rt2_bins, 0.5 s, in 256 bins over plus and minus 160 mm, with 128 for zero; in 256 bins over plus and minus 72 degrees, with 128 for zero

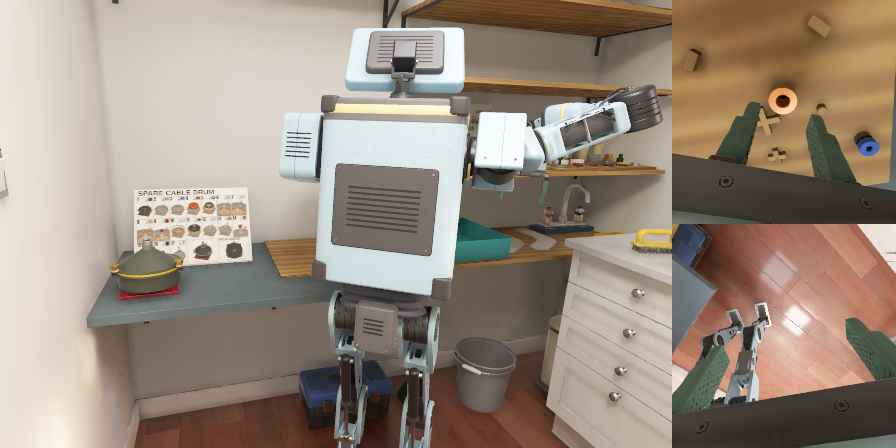R 326 -349 1117, 0 0 -100, 0 -100 0, 110. L 533 160 877, -1 0 -100, 14 -99 -1, 45. Base. Camera -1109 -191 1359, 92 30 -25, 31 -95 3

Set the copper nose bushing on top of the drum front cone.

0 128 128 128 128 128 128 0 128 128 123 128 128 128 151 128 128 128
